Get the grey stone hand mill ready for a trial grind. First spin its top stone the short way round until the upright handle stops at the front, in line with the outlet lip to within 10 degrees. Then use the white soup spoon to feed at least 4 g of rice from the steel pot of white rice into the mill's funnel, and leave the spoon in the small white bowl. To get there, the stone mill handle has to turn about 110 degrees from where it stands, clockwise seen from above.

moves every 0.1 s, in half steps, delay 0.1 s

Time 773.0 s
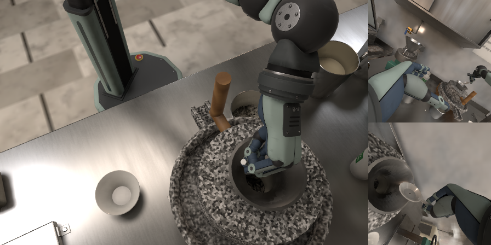C565 R520593283452585480535497406000t513536603i514545606m505538553r492528554e484566369 L568584436452512413412499548081t513510603i518411604m503411605r489410602e521555535

R538484587501490496500e513458571
R543494596500490500500e516470572
R539510597499492502500
R530526595499494502500
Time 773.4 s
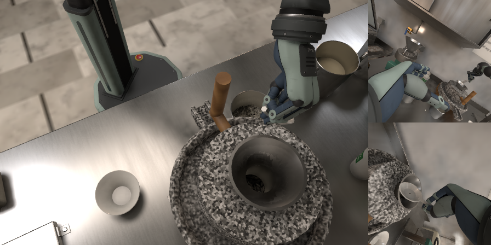C565 R529591302456587476542496409000t513536603i514545606m505538553r492528554e485554385 L568584436452512413412499548081t513510603i518411604m503411605r489410602e521556535

R524536595499494502500
R520542594497494505500
R519548592498494507500
R516544574497496505500
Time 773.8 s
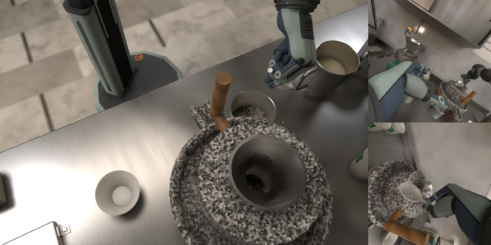C565 R535599323454584472546496411000t513536603i514545606m505538553r492528554e487550402 L567584436452512413412499548081t513510603i518411604m503411605r489410602e521556535

R508524537499498502500
hold
R495500497
hold
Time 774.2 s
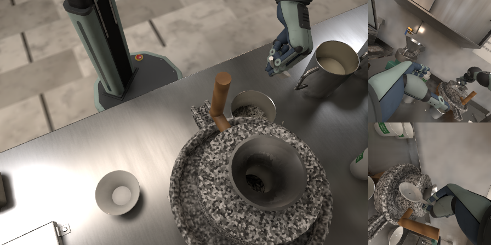C565 R537604331453583470548496412000t513536603i514545606m505538553r492528554e488552409 L568584436452512413412499548081t513510603i518411604m503411605r489410602e521556535

R496500499
R497508503500498500500
R495524505500494500500
R492552510499488498500e495494491
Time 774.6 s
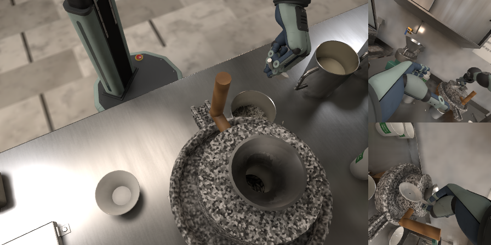C565 R536606331453583470549496413000t513536603i514545606m505538553r492528554e488551410 L568584436452512413412499548081t513510603i518411604m503411605r489410602e521556534

R492578515499482498500e494492477
R490588515498478499500e495496468
R490592515498478499500e505508472
R491592511495484504500e520530482
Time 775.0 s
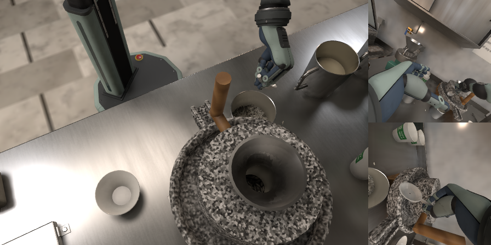C565 R535623334459583463561495421000t513536603i514545606m505538553r492528554e487549406 L568584436452512413412499548081t513510603i518411604m503411605r489410602e521556535

R493590504490490509500e533550483
R496586499487494512500e542566486
R496584495485498512500e543578490
R496570495487500512500e535574490
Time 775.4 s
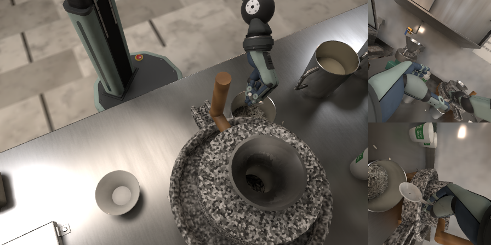C565 R534640334457578455566493425000t513536603i514545606m505538553r492528554e493559402 L568584436452512413412499548081t513510603i518411604m503411605r489410602e521556534

R495558497489500511500e528566494
R495552497490500509500e523564494
R496548499492500508500e518562491
R496544499494500508500
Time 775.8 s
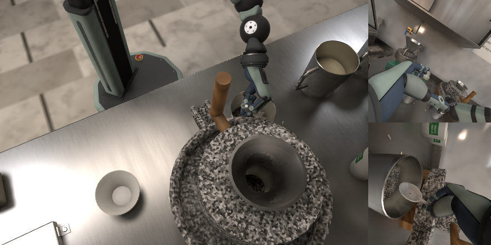C565 R534654333451570448567492426000t513536603i514545606m505538553r492528554e499573401 L568584436452512413412499548081t513510603i518411604m503411605r489410602e521555535

R498540499493500506500
R498532501
R498522501498500501500
R498518501
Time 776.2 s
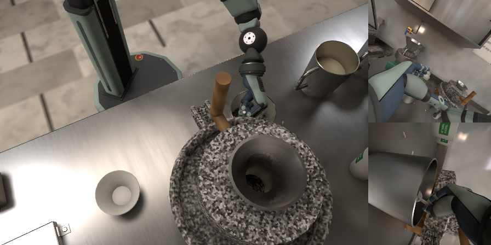C565 R534664333447565445567492426000t513536603i514545606m505538553r492528554e501583401 L568584436452512413412499548081t513510603i518411604m503411605r489410602e521556535

R498518501
R501516502502500499500
R501516504505502496500
R504514505507502494500
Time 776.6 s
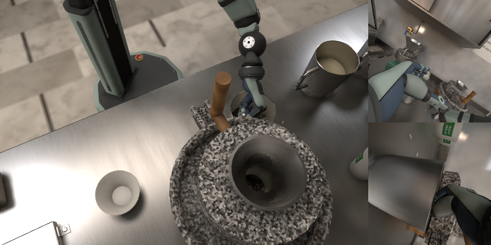C565 R534667334447565445567493426000t513536603i514545606m505538553r492528554e502587401 L568584436452512413412499548081t513510603i518411604m503411605r489410602e521556535

R506510507508502492500
R507510509513506488500
R507508509517508487500
R507508509519510485500
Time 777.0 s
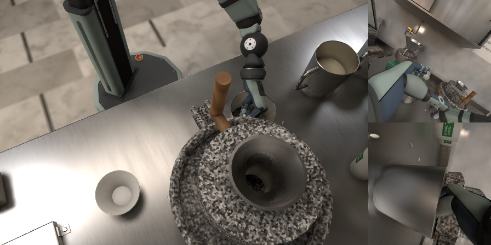C565 R537671336451573453564494423000t513536603i514545606m505538553r492528554e502587399 L568584436452512413412499548081t513510603i518411604m503411605r489410602e521556535

R505508509519514485500
R504508505520516482500
R501508504520518482500
R499508502519518480500
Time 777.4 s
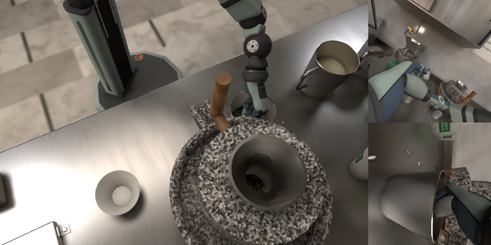C565 R538673338456585470555499416000t513536603i514545606m505538553r492528554e500584393 L568584436452512413412499548081t513510603i518411604m503411605r489410602e521556535

R496506501517518479500
R496502501516520477500
R496500501515522477500
R496496501508516485500r500501499
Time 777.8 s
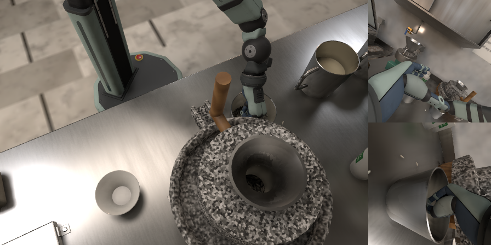C565 R538675339468594488541502409000t513536603i514545606m505538553r492528554e498580386 L568584436452512413412499548081t513510603i518411604m503411605r489410602e521556535

R496498501504510493500
hold
Ri501494498r500501500
Rr499502500
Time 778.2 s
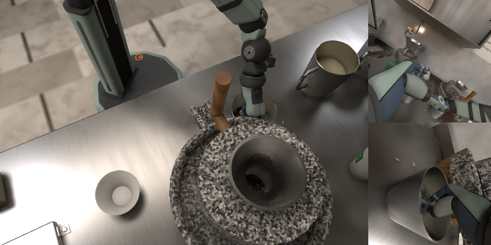C565 R539675340472596493536503407000t513536603i514545606m505538553r492529553e496579383 L568584436452512413412499548081t513510603i518411604m503411605r489410602e521556535

R496498499
hold
hold
hold
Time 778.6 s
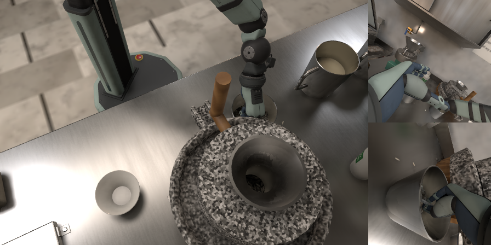C565 R538675339472596493536503407000t513536603i515545606m505538553r491530553e496579383 L568584436452512413412499548081t513510603i518411604m503411605r489410602e521556535

hold
hold
hold
hold
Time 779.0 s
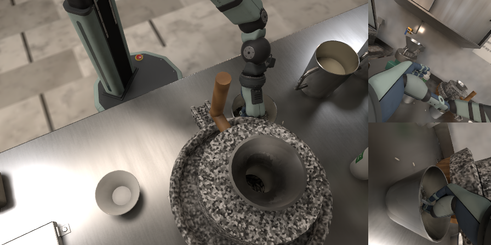C565 R538675339472596492536503407000t513536603i515545606m505538553r491531553e496579383 L568584436452512413412499548081t513510603i518411604m503411605r489410602e521556535

hold
hold
hold
hold
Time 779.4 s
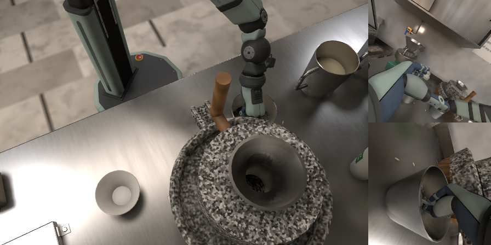C565 R538675339472596492536503407000t513536603i515545606m505538553r491531553e496579383 L568584436452512413412499548081t513510603i518411604m503411605r489410602e521556535

R498498501499498498500
hold
R500496500503498495500
R502494499504498491500
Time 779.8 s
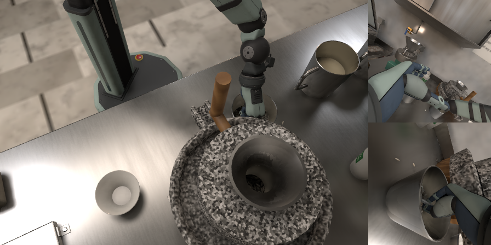C565 R538675339472596492536503407000t513536603i515545606m505538553r491531553e496579383 L568584436452512413412499548081t513510603i518411604m503411605r489410602e521556535

R500488500503504489500
R498484501505510488500
R499480502505516488500
R497476503506520486500
